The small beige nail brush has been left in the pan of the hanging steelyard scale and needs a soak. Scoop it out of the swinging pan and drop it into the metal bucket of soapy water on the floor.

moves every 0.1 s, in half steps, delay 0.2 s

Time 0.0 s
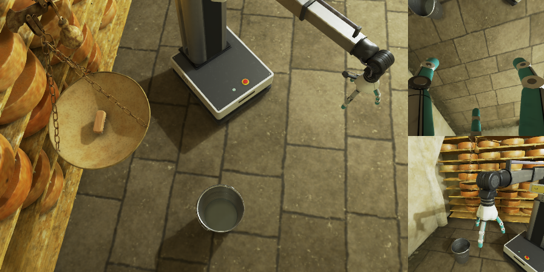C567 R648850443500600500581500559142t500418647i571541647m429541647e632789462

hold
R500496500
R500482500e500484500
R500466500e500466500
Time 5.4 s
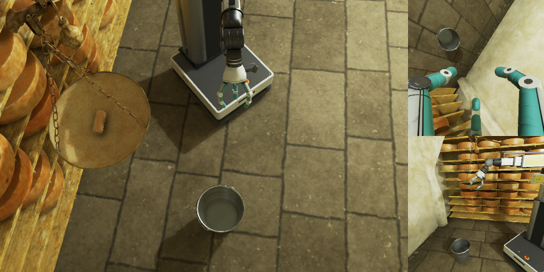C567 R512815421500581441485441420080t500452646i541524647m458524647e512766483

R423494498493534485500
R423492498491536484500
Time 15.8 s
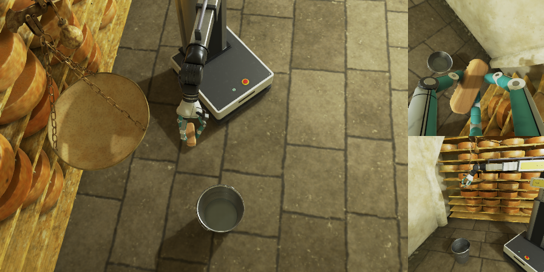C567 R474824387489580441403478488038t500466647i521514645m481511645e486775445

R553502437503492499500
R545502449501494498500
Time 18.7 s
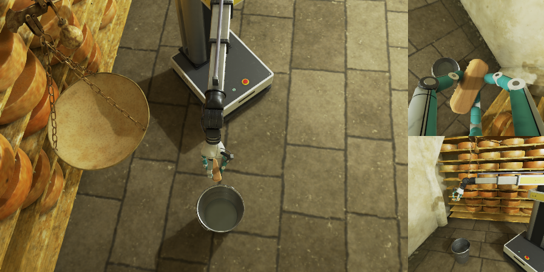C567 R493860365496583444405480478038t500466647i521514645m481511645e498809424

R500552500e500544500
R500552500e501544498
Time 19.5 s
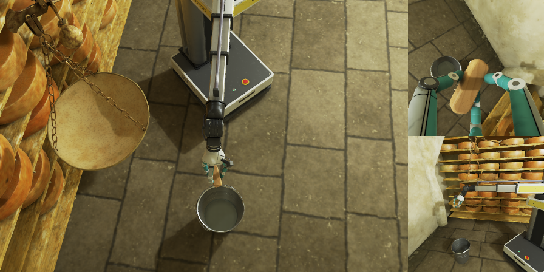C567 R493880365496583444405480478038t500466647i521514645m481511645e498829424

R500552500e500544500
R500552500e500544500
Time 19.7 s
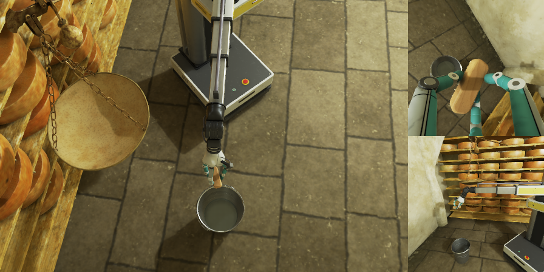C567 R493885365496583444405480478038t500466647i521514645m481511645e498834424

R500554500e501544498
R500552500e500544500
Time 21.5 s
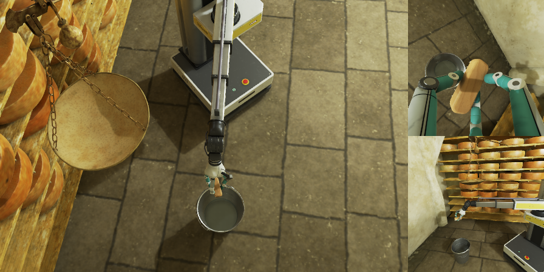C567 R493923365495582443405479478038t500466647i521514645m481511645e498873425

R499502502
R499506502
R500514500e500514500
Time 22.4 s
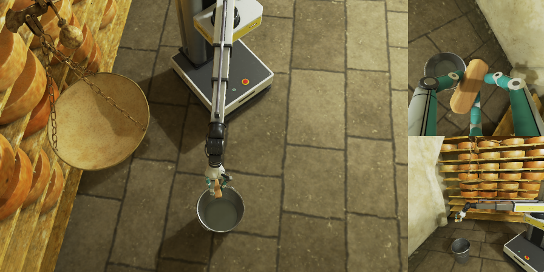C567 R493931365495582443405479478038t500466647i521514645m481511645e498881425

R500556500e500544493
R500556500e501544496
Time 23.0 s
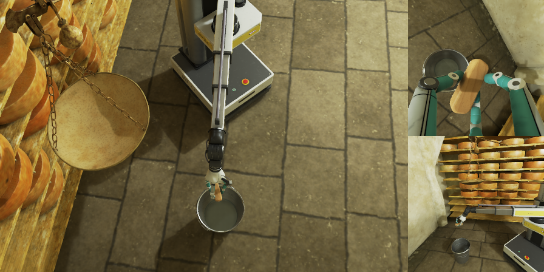C567 R493947365496583444405480478038t500466647i521514645m481511645e498896424

R500552500e500544500
R500554500e501544498
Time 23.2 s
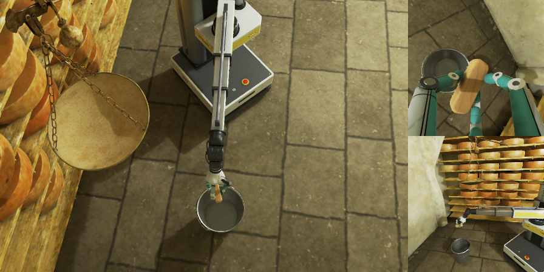C567 R493952365496583444405480478038t500466647i521514645m481511645e498901424

R500554500e501544498
R500550500e502544501
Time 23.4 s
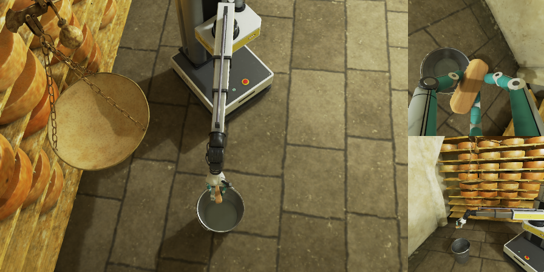C567 R493957365496583445405480478038t500466647i521514645m481511645e498906424

R500550500e502544501
R500552500e500544500
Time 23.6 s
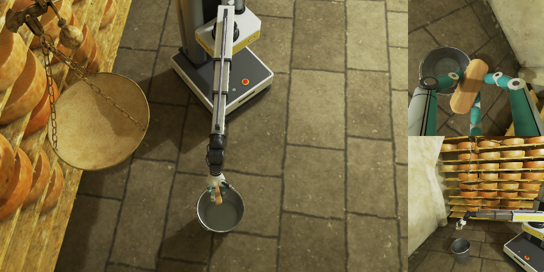C567 R493962365496583444405480478038t500466647i521514645m481511645e498911424

R500554500e501544498
R500554500e501544498
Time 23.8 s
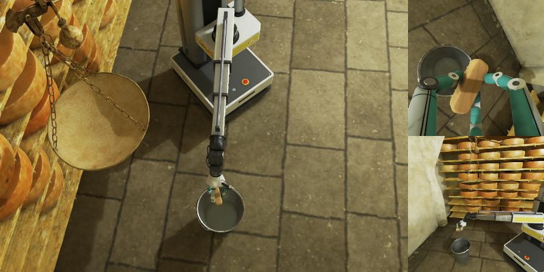C567 R493967365496583444405480478038t500466647i521514645m481511645e498916424

R500554500e501544498
R500550500e502544501
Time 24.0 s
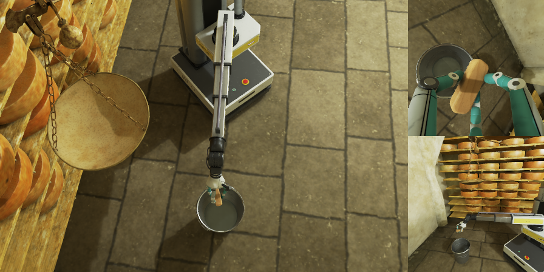C567 R493972365496583445405480478038t500466647i521514645m481511645e498921424

R500552500e502544501
R500552500e500544500
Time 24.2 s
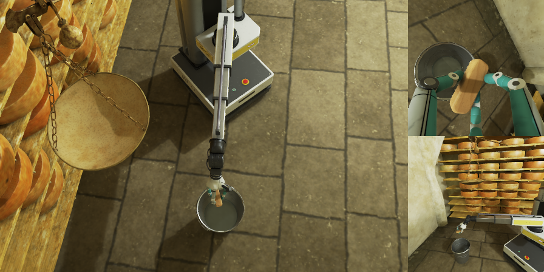C567 R493977365496583444405480478038t500466647i521514645m481511645e498926424

R500552500e500544500
R500552500e500544500
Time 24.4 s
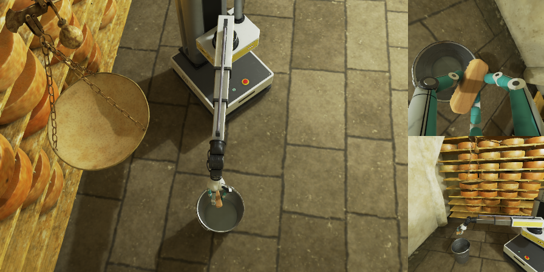C567 R493982365496583444405480478038t500466647i521514645m481511645e498931424

R500552500e500544500
R500554500e500544500
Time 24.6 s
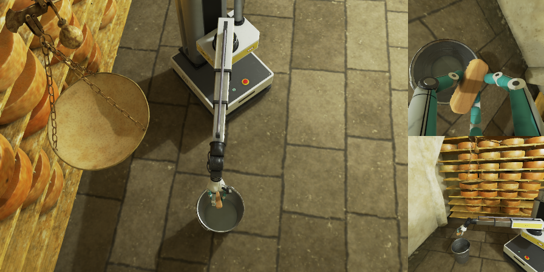C567 R493987365496583444405480478038t500466647i521514645m481511645e498936424

R499552502e500544500
R500552500e500544500
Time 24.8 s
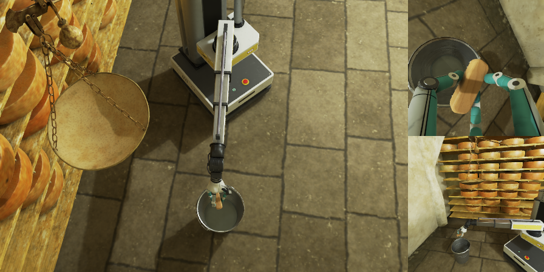C567 R493992365496583444405480478038t500466647i521514645m481511645e498941424

R500552500e500544500
R502552501e502544501
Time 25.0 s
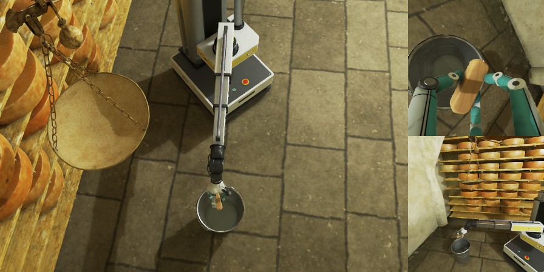C567 R492997365496583444405480478038t500466647i521514645m481511645e498946424

R502552501e502544501
R500554500e501544498
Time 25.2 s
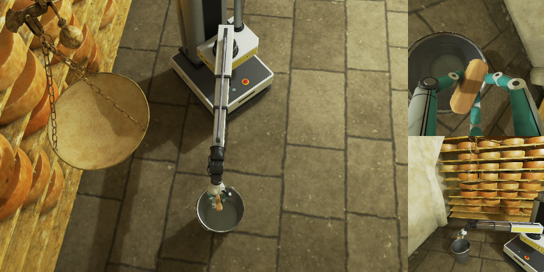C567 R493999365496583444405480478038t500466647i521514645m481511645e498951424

R498552499e499544497
R500552500e500544500
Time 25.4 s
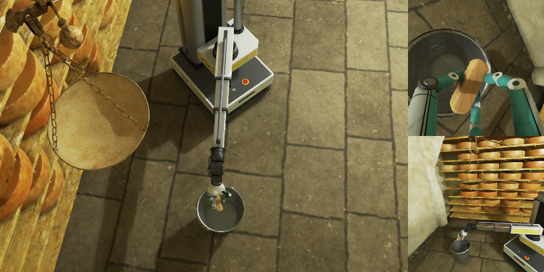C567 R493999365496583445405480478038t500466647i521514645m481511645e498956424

R500548500e501544503
R500544500e501544506
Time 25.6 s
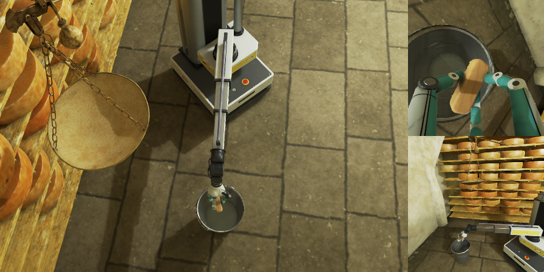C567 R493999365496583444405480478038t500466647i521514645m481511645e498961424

R500536500e500540507
R500526500e501528506
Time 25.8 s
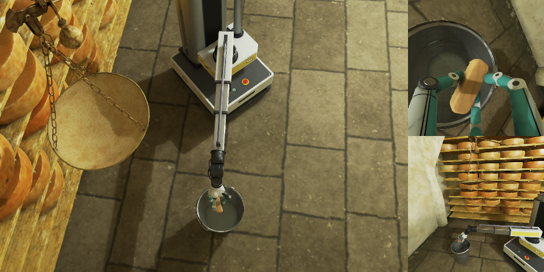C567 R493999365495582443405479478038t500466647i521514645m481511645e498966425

R500516500e501518503
R500510500e502510501
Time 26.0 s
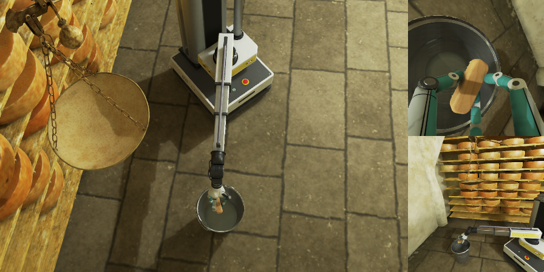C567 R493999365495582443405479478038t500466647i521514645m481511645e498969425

hold
hold
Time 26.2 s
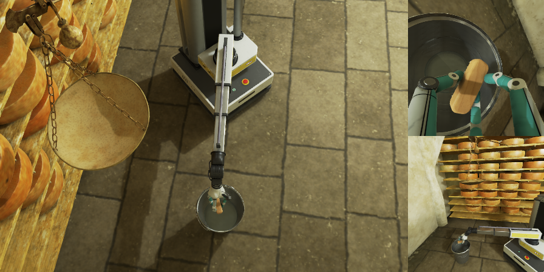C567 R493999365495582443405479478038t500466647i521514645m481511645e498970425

hold
Rt500519493i492488495m501495499
Rt500509497i497494498m499497499
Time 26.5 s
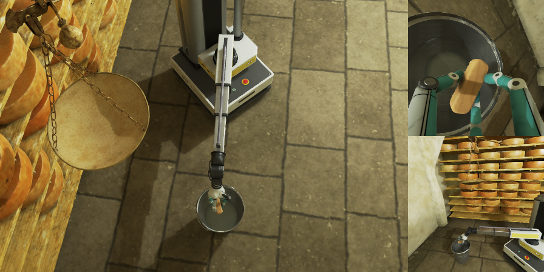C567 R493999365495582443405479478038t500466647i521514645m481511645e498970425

Rt500499500i500499500m500499500
Ri501499500m500499500
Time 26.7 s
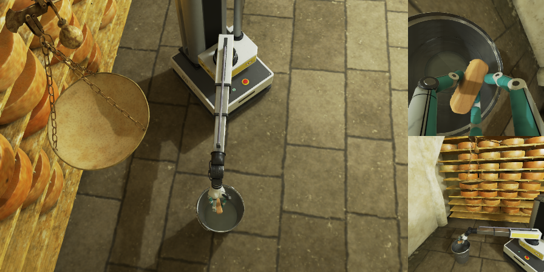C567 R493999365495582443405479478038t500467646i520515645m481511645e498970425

Rt500499500i502500500m499500500
Ri502500500
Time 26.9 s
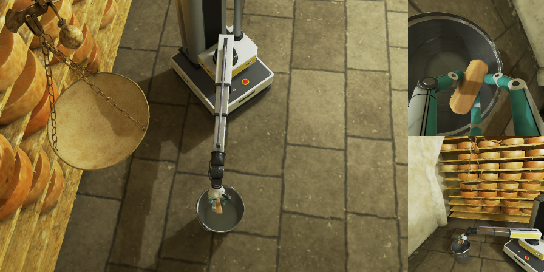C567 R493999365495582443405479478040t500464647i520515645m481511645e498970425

Rt500499500i503501500m498501500
Rt500495500i507503501m493504500
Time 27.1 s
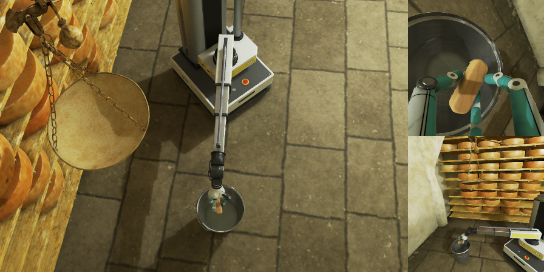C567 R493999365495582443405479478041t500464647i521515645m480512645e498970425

Rt500490500i512505501m485508501
Ri512505501m485508501
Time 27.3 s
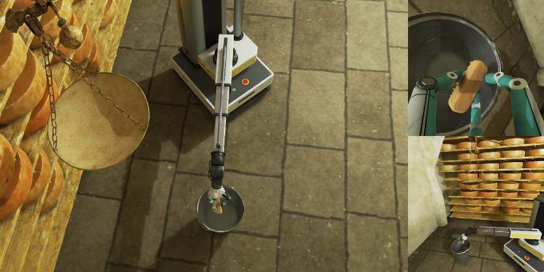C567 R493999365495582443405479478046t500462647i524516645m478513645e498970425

Rt500496500i509504501m490506501
Rt500501500
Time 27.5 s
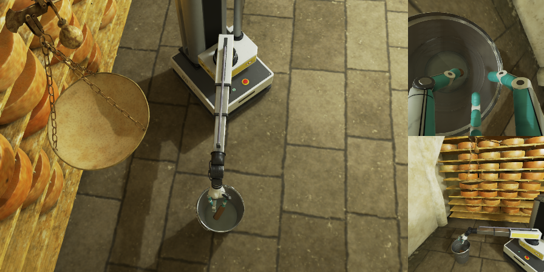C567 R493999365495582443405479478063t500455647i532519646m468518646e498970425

Rt500501500i503501500m498502500
R499494502494500501500t500497500i505502500m495503500
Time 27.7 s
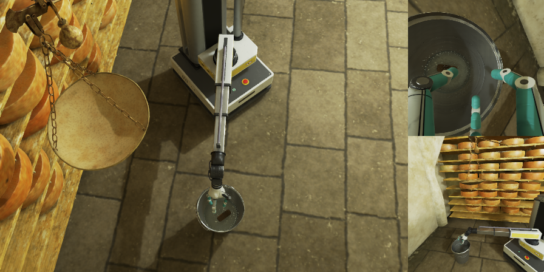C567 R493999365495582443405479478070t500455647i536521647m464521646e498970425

R501484503487500501500t500493500i508504500m493504500
R502476508482500502500t500491500i509505500m491505500
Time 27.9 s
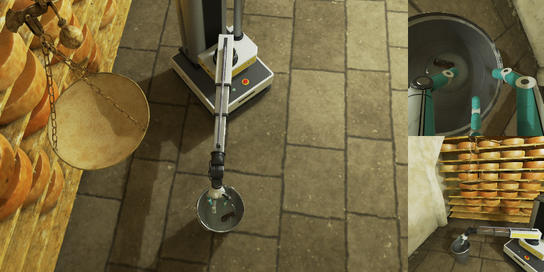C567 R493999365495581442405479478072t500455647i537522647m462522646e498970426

R501468516476500503500t500490500i510506500m490506500
R503464541474500502500
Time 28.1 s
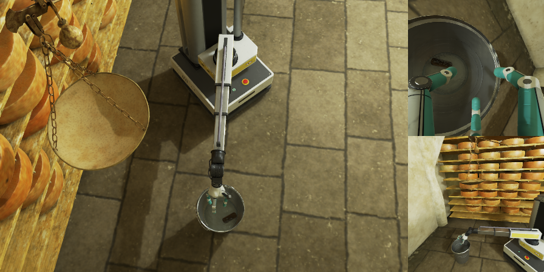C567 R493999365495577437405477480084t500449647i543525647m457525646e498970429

R506466572477500501500
R507476595484500501500i502501500
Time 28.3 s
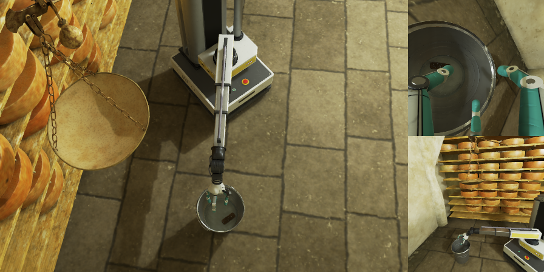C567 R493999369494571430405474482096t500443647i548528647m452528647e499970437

R508486601492500502500
R509492596494500501500
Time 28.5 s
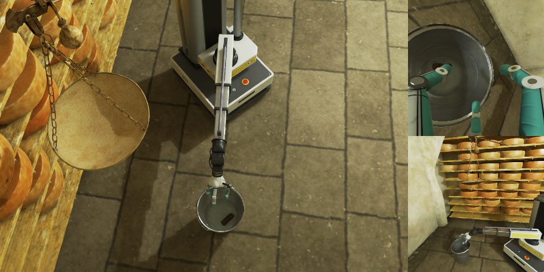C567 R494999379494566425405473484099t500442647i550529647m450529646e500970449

R507496588
R507498578
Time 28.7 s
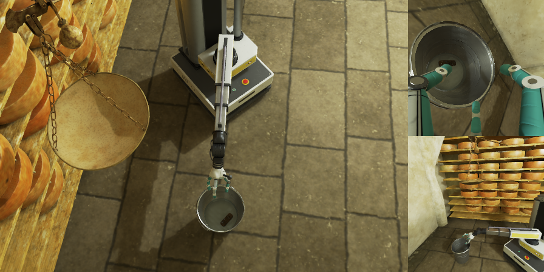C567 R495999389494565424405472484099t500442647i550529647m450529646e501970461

R507500568
R505500557
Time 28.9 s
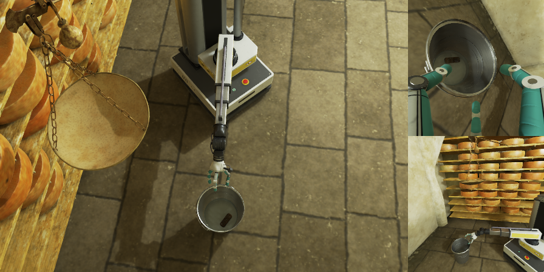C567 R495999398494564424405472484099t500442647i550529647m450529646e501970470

R504500547
R502500528
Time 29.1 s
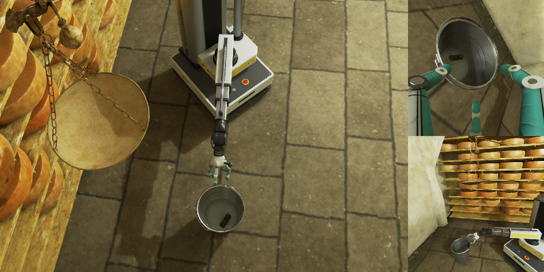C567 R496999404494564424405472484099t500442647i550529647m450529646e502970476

R502500511
hold
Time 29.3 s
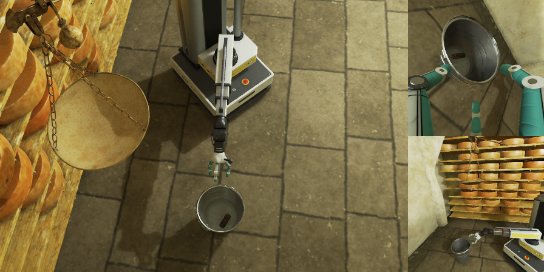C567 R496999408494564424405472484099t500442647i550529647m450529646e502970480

R500500500
hold
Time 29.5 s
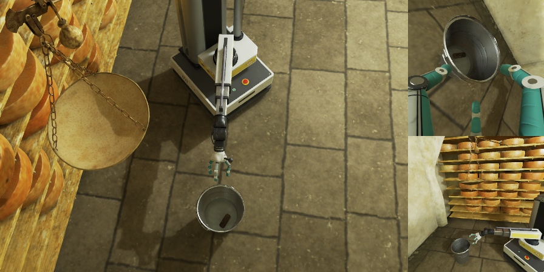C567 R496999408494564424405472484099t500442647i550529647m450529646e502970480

hold
hold
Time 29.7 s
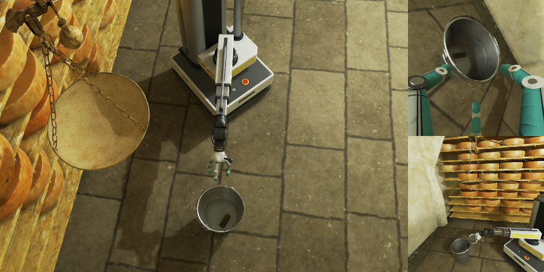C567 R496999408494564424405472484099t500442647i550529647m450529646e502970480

hold
hold
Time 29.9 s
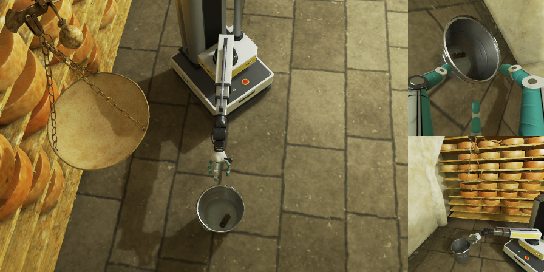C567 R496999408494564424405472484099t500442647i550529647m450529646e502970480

hold
hold
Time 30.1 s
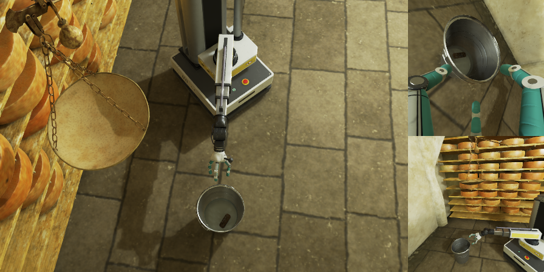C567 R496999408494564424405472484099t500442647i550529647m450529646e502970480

hold
hold
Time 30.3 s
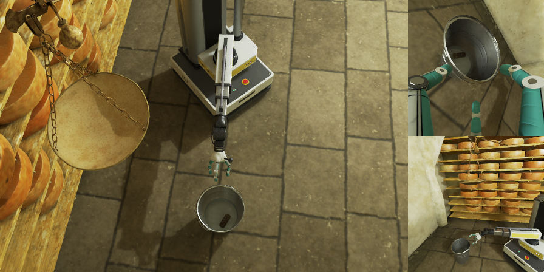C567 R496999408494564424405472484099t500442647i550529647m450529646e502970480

hold
hold
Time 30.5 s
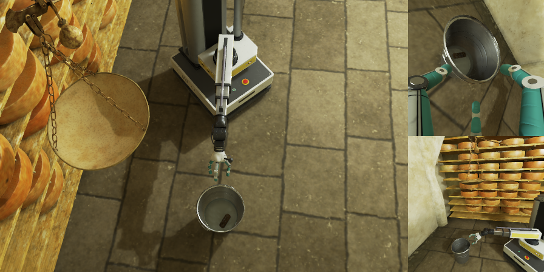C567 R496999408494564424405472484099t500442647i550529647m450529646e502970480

hold
hold
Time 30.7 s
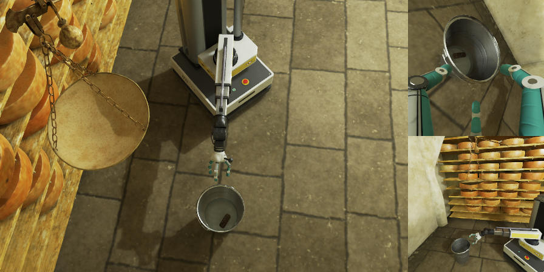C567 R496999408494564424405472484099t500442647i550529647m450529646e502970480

hold
hold
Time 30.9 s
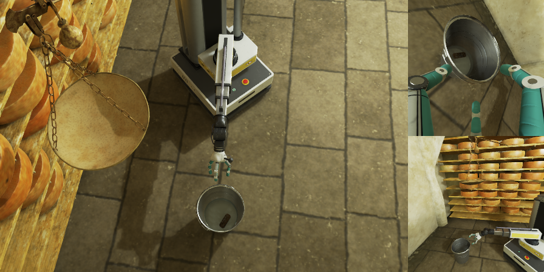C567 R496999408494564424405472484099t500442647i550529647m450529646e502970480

done
